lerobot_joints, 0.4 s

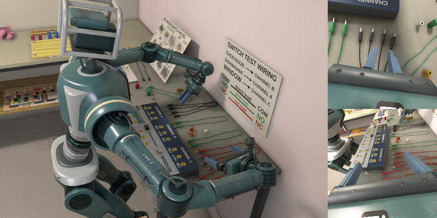R joints 64 76 -68 82 153 -93 83, 404 -327 991, -16 92 -36, 98 17 0, 110. L joints 88 20 -105 50 112 -109 22, 493 209 875, -57 7 -82, 13 99 -1, 27. Torso joints 355. Base. Camera -98 -1016 1750, 31 76 -57, 93 -35 3
{"right_j1.pos": 63.5, "right_j2.pos": 75.5, "right_j3.pos": -68.4, "right_j4.pos": 81.6, "right_j5.pos": 152.8, "right_j6.pos": -92.8, "right_j7.pos": 83.5, "right_grip.pos": 100, "left_j1.pos": 87.5, "left_j2.pos": 20.5, "left_j3.pos": -104.9, "left_j4.pos": 50.3, "left_j5.pos": 111.6, "left_j6.pos": -109.2, "left_j7.pos": 22.0, "left_grip.pos": 25, "t1.pos": 355.2, "forward.pos": 0.0, "left.pos": 0.0, "turn_left.pos": 0.0}

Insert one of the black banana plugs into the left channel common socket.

{"right_j1.pos": 63.5, "right_j2.pos": 75.5, "right_j3.pos": -68.4, "right_j4.pos": 81.6, "right_j5.pos": 152.8, "right_j6.pos": -92.8, "right_j7.pos": 83.5, "right_grip.pos": 100, "left_j1.pos": 87.2, "left_j2.pos": 21.0, "left_j3.pos": -104.7, "left_j4.pos": 51.4, "left_j5.pos": 111.5, "left_j6.pos": -108.7, "left_j7.pos": 22.5, "left_grip.pos": 25, "t1.pos": 355.1, "forward.pos": 0.0, "left.pos": 0.0, "turn_left.pos": 0.0}
